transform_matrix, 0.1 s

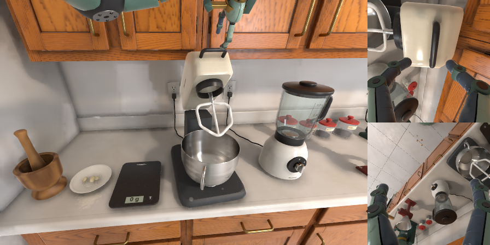R 359 4 642, 0 0 -100, 0 100 0, 83, tips 0 -50 96, 0 49 97. L 502 277 513, 43 56 -71, 45 55 70, 36, tips 0 24 97, 0 -23 97. Camera 101 60 506, 68 57 -46, 64 -77 0
right matrix: -1.000 0.002 -0.003 0.359 0.002 1.000 -0.001 0.004 0.003 -0.001 -1.000 0.642; gripper: 0.083; thumb: 0.000 -0.050 0.096; index: 0.000 0.049 0.097
left matrix: -0.783 0.446 0.433 0.502 0.622 0.551 0.556 0.277 0.009 0.705 -0.709 0.513; gripper: 0.036; thumb: 0.000 0.024 0.097; index: 0.000 -0.023 0.097

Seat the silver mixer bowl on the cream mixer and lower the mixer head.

right matrix: -1.000 0.002 -0.002 0.359 0.002 1.000 0.000 0.005 0.002 0.000 -1.000 0.642
left matrix: -0.785 0.441 0.435 0.507 0.620 0.553 0.557 0.282 0.005 0.707 -0.707 0.515; thumb: 0.000 0.023 0.096
